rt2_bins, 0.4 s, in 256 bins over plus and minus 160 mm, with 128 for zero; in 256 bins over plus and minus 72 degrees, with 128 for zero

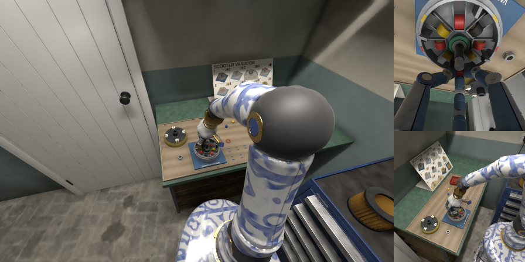R 487 47 87, 29 16 -94, 1 99 17, 6, tips 0 -13 146, 12 9 146, -5 3 145. Base. Head -8 47. Camera 19 140 644, 68 -10 -73, -14 -99 0

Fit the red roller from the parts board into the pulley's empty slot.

0 128 128 119 128 128 128 255 128 128 128 128 127 128 128 129 129 128 128 128 128 128
